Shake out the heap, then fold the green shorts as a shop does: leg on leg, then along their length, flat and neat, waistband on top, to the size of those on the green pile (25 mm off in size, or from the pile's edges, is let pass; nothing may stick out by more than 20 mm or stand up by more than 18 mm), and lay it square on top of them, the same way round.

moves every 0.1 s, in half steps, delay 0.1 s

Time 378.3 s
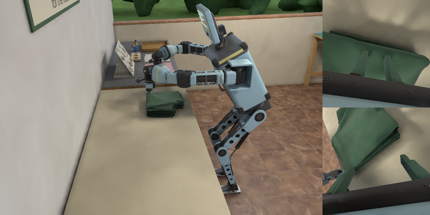C528 R485709770503574432407528526104e545667853 L467723717492600499494500600035e528666665

R509514505482484513500 L497510500
R509514508482484516500 L496512499
R509514505482486516500 L497510500
R507518501482488516500 L500508500
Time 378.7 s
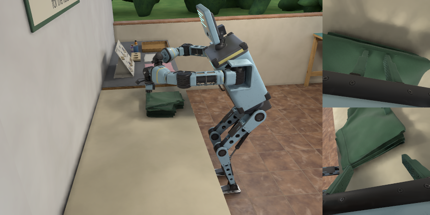C528 R487712771504564423402519510110e548673856 L466725717491600499494500600035e528668666

R507518501481488518500 L500510500
R507518501481486518500 L500512500
R506518503481486518500 L499512501
R506518503481488515500 L499514501
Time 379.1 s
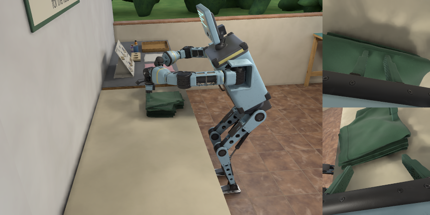C528 R489716771505553415400506498110e552679857 L466726716491600499494500600035e528668666

R504510501489494509500
L500506500
hold
hold
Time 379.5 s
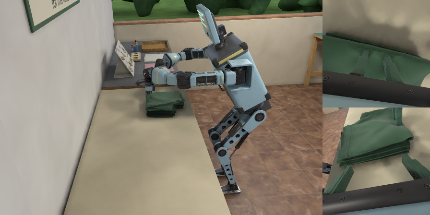C528 R490718771505547412400500494110e553683858 L466727716491600499494500600035e528669666

L500486500
L500464500e500474497
L507444498e501462487
L518432495500500500513
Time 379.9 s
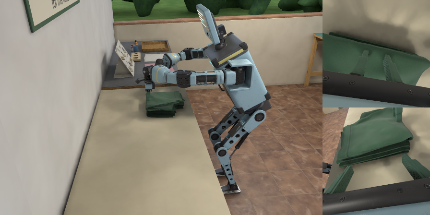C528 R489718771505547412400500494110e553683858 L466722717491600499494500600035e528666666

L538424492500500494500
L553420490500500492521
L562416490501500490500
L563416491500500489512e510456469
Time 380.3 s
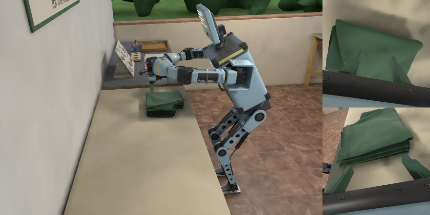C528 R489718771505547412400500494110e553683858 L475705715495600500494500600060e529658659

L563416491500500489500e510452471
L563418491500500489513
L562422490501498487500
L561412491501500490512e519440480
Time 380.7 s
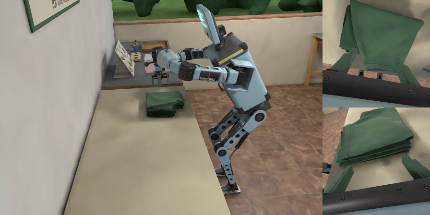C528 R489718771505547412400500494110e553683858 L491684713504600500494500600085e532647651

L563416491500500489500e529418481
L563416491500500489513e533420482
L562418490501500487500e526444486
L558422491500500489500e527452489
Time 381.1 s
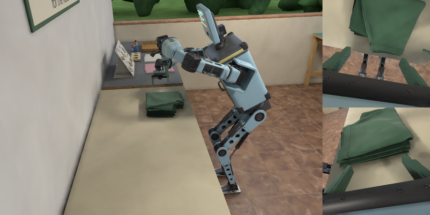C528 R490718771505547412400500494110e553683858 L503668711510600500495500600110e537634648

L535452495e518466495
L513484498500500497500e507488498
Le501496501
hold
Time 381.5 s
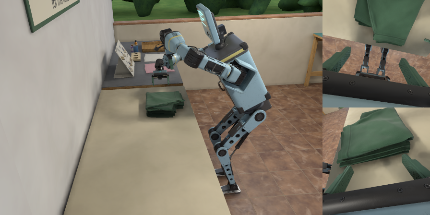C528 R490718771505547412400500494110e553683858 L510659710514599500495500600110e541627646

hold
R510496495507500501490 L506522500501514501489
R518492490516500501481 L508542500503528503478
R521490487518500501500 L510548498504534504500
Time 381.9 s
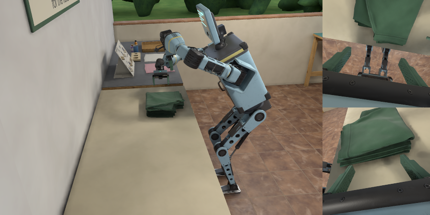C528 R491717771505551414400500494096e554682858 L510663710513599500502500600100e541627646

R522490488518500501490 L510546498504534504484
R522490488520500502500 L510548498503534506500
R522488488520500502491e492466500 L510548498503534506489
R522488488520500499500e493470499 L510546498504534504500
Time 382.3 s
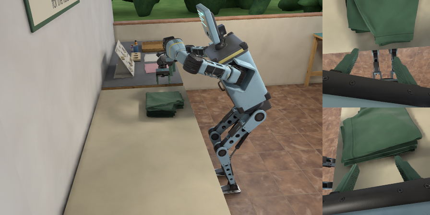C528 R496715768504563422400499494074e553677859 L512673709509600499528498596070e539634642

R522488488520500499490e493478496 L511548500504534504489
R522490488518498501500e491480495 L508548500503532506500
R522492488518498501490e490474496 L508548500503532506489
R521488489520500502500e487476491 L511546500504534504500
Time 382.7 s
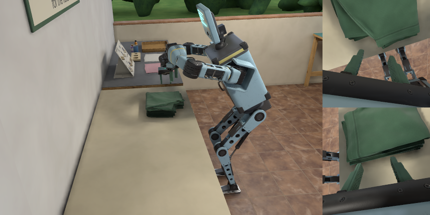C528 R501713765504574432400500494055e552671859 L514684709505600500552497586048e538640638

R522488488520500502491e487478491 L511546500503534503489
R521488487518500501500 L510546498503534506500
R521490489520500499490 L511550500503534506489
R521486489518500501500 L510544501503532506500e500524489
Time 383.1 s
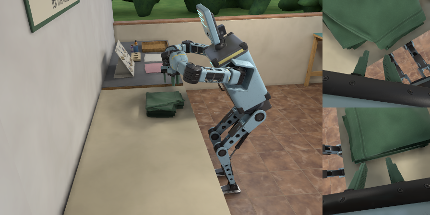C528 R505710763503583444400500494036e549666857 L517695709502600502572498569026e538647635

R522492488518500501492 L508546500503532503495e500522492
R522504482523500502500 L507544501503534503500e501520490
R522520477527498501492 L509542503503532503494e498526496
R520524475527498501500 L506538503501530501500e497528497
